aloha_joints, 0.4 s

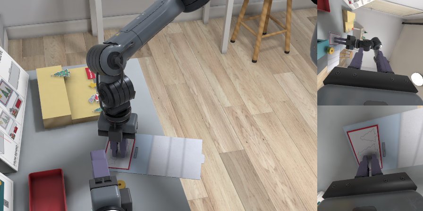R joints 44 49 -68 85 -71 -27 46, 440 -321 20, 0 0 -100, -94 35 0, 13. L joints 58 29 -93 78 2 41 -32, 512 -80 242, -1 -100 0, 0 0 100, 41. Torso joints 698. Camera 550 529 911, -19 -74 -65, -97 23 2
[1.004, 0.503, -1.615, 1.365, 0.042, 0.715, -0.563, 0.43, 0.773, 0.850, -1.195, 1.485, -1.247, -0.471, 0.810, 0.13, 0.698]

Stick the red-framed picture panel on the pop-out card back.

[1.004, 0.503, -1.616, 1.365, 0.043, 0.715, -0.564, 0.43, 0.750, 0.877, -1.196, 1.478, -1.209, -0.459, 0.768, 0.13, 0.698]
